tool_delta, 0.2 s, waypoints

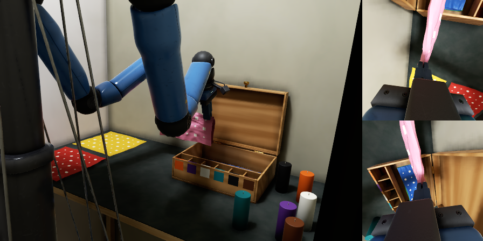R 116 302 1157, 15 95 27, 48 -31 82, 2. L -57 303 1258, 15 95 26, -49 30 -82, 2. Base. Camera 527, 1 27 96, 100 -4 0

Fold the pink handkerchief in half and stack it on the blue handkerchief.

R464502501499500500498 L536499501501501500498 B500500500
